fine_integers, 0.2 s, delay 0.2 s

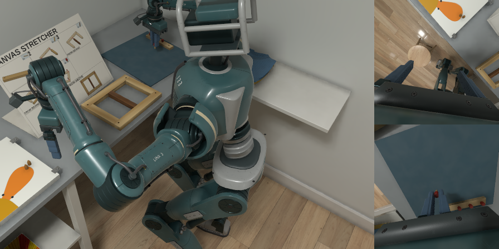R 390 -402 889, 0 -2 -100, 91 -42 1, 11. L 329 381 1072, 0 1 -100, 26 -97 -1, 110. Base. Camera -139 901 1772, 18 -69 -70, -95 -31 6
39013,-40238,88883,26330,16901,-162,1146,32940,38076,107178,-31099,-4065,19,11000,0,0,0

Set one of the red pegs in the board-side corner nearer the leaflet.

42019,-28406,88829,27007,15999,-46,0,32954,38089,107153,-31104,-4065,20,11000,-26,-4,-1
